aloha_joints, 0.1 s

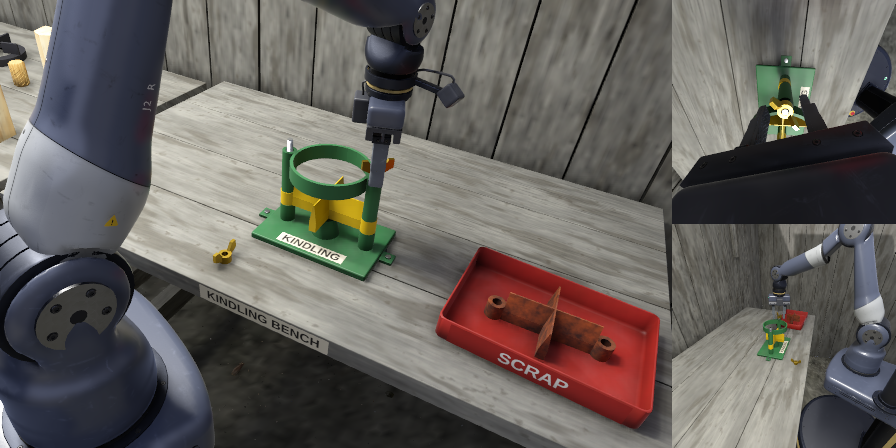R joints -5 30 83 0 66 52, 515 39 940, 1 0 -100, -73 -69 -1, 45. Torso joints 437. Base. Camera 21 -398 1322, 56 58 -60, 76 -64 8
[-0.085, 0.524, 1.447, -0.001, 1.161, 0.899, 0.41, 0.437, 0.000, 0.000, 0.000]

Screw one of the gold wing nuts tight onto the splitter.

[-0.084, 0.523, 1.448, 0.001, 1.160, 0.898, 0.44, 0.437, 0.000, 0.000, 0.000]
